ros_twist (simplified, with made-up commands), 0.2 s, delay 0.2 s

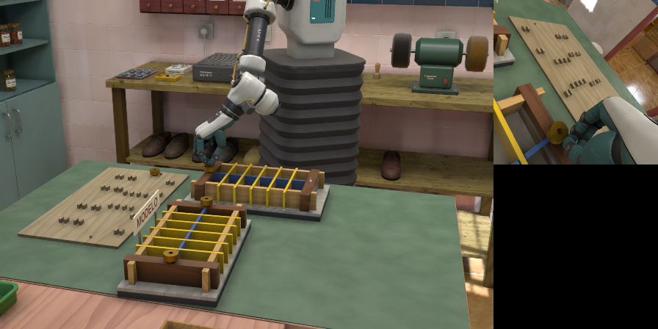R 471 -471 84, 0 0 -100, -5 -100 0, 0, tips 25 48 119, 21 53 123, 5 49 119, -10 43 56, -22 42 51. Base. Camera 2012 -786 640, -91 25 -34, 26 97 0

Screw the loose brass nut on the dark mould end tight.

twist: {linear: {x: 0.002, y: -0.003, z: 0.000}, angular: {x: 0.00, y: 0.01, z: -0.57}}
gripper: {position: 0.000}
thumb: {thumb_x: -0.010, thumb_y: -0.051, thumb_z: 0.035}
index: {index_x: 0.005, index_y: 0.020, index_z: 0.017}
middle: {middle_x: 0.003, middle_y: 0.011, middle_z: 0.019}
ring: {ring_x: 0.000, ring_y: -0.008, ring_z: 0.033}
little: {little_x: 0.001, little_y: -0.010, little_z: 0.030}
cmd_vel: {linear: {x: 0.000, y: 0.000}, angular: {z: 0.00}}
